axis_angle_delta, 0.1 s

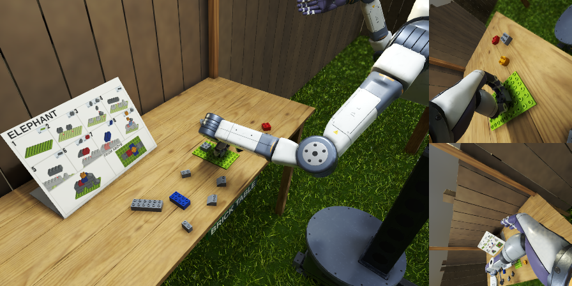R 498 -84 482, 16 98 7, 90 -12 -41, 96, tips 15 -12 123, 21 106 124, 4 106 125, -13 107 122, -28 104 102. L 508 423 29, 28 2 -96, -14 99 -2, 25, tips 14 -27 124, 24 -67 125, 6 -68 125, -10 -42 56, -22 -42 51. Base. Camera -49 1059 735, 53 -58 -62, -73 -68 0

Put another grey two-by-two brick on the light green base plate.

right position: 0.1 0.1 0.0
left position: 0.1 -0.3 -0.3; rotation: 0.57 0.82 -0.07 0.1; gripper: 1.1; thumb: 0.4 -3.2 -1.3; index: -0.2 1.8 -0.6; middle: 0.0 1.6 -0.7; ring: 0.0 0.0 0.0; little: 0.0 0.0 0.0
